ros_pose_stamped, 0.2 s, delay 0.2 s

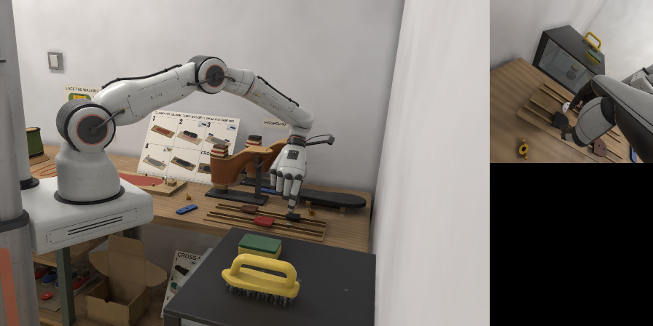R 663 -191 68, 0 0 -100, -88 -48 0, 30, tips 22 31 176, 22 102 178, 9 62 105, -14 57 94, -30 56 84. Base. Camera -328 -963 577, 67 69 -29, 72 -69 5
pose: {position: {x: 0.6633, y: -0.1908, z: 0.0684}, orientation: {x: -0.861, y: 0.508, z: -0.002, w: 0.002}}
gripper: {position: 0.0297}
thumb: {thumb_x: 0.0216, thumb_y: 0.0307, thumb_z: 0.1764}
index: {index_x: 0.0217, index_y: 0.1018, index_z: 0.1779}
middle: {middle_x: 0.0090, middle_y: 0.0617, middle_z: 0.1052}
ring: {ring_x: -0.0137, ring_y: 0.0574, ring_z: 0.0938}
little: {little_x: -0.0300, little_y: 0.0557, little_z: 0.0844}
base: {forward: 0.0000, left: 0.0000, turn_left: 0.000}

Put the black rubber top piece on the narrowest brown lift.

pose: {position: {x: 0.6682, y: -0.1913, z: 0.0556}, orientation: {x: -0.864, y: 0.503, z: -0.001, w: 0.001}}
gripper: {position: 0.0303}
thumb: {thumb_x: 0.0215, thumb_y: 0.0310, thumb_z: 0.1762}
index: {index_x: 0.0215, index_y: 0.1018, index_z: 0.1778}
middle: {middle_x: 0.0090, middle_y: 0.0618, middle_z: 0.1054}
ring: {ring_x: -0.0143, ring_y: 0.0571, ring_z: 0.0938}
little: {little_x: -0.0296, little_y: 0.0557, little_z: 0.0844}
